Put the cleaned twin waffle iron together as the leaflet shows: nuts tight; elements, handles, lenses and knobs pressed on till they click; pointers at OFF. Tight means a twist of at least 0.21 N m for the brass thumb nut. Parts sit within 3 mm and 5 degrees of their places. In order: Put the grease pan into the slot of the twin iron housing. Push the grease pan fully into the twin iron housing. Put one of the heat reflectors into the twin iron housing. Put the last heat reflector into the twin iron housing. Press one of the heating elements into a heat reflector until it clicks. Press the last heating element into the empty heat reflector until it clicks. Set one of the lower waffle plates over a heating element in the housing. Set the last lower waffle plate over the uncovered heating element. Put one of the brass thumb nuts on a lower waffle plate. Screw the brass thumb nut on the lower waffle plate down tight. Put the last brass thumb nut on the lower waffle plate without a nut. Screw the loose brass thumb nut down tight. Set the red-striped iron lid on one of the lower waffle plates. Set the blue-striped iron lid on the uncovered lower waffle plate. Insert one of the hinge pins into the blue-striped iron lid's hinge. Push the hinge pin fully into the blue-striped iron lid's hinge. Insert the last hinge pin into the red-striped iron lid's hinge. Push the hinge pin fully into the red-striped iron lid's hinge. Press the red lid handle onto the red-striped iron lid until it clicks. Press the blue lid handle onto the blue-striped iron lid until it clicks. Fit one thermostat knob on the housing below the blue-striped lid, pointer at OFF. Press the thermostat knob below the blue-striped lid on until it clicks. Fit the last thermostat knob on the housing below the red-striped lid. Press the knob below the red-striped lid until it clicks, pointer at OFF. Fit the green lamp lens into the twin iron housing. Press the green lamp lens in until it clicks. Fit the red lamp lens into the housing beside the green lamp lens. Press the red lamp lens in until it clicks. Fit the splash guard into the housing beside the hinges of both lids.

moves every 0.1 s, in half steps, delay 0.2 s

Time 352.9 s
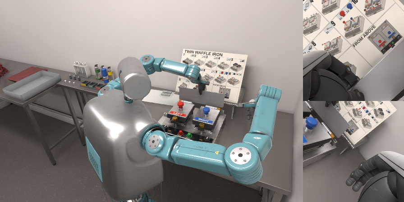C533 R596653437500600500528500596034t515522625i523571626m506571625e553626357 L560672535503600506450507413000t516458623i524447625m506448625e482623546

hold
L498500501504502499500
L498502501509506496500
L497504499509506496500
L497506499
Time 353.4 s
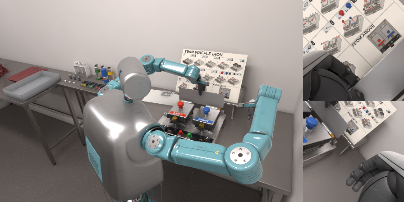C533 R596653437500600500528500596034t515522625i523571626m506571625e553626357 L560673535504600508449509414000t516458623i524447625m506448625e482623547

L500508500
L500510500
L500510500t507452465m497527480
L500510500
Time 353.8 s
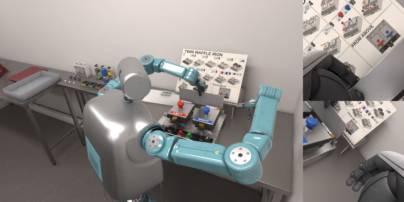C533 R596653437500600500528500596034t515522625i523571626m506571625e553626357 L560674535505599511448512416000t516458623i524447625m506448625e482624547

L500510500
L500510500
L500508500
L500508500
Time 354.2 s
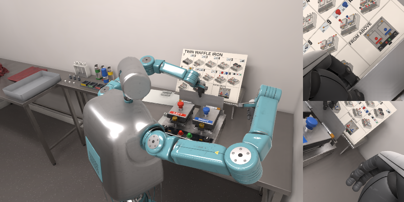C533 R596653437500600500528500596034t515522625i523571626m506571625e553626357 L560677535505599511448512416000t515458624i524447625m506448625e482625547

L500510500
L500510500
L499510498
L499510498
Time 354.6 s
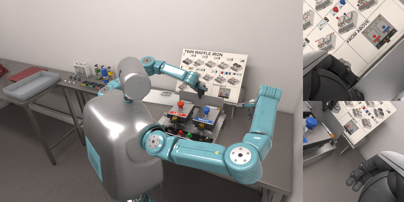C533 R596653437500600500528500596034t515522625i523571626m506571625e553626357 L560679535505599511448512416000t515458624i524447625m506448625e483627548

L500510500
L500508500
L500508500
L500510500
